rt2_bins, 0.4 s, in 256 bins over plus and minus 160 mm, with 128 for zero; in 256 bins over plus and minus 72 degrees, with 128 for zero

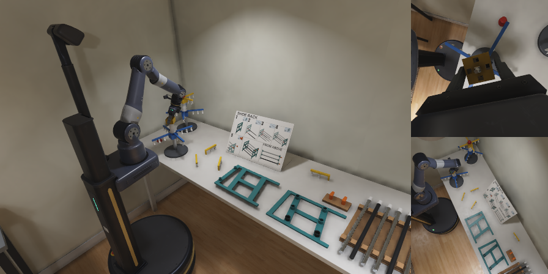R 459 93 261, -19 38 -91, 89 45 0, 67. Base. Camera -579 -1117 960, 66 58 -48, 62 -78 -10

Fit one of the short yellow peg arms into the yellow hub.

0 140 105 159 125 127 118 99 128 128 128
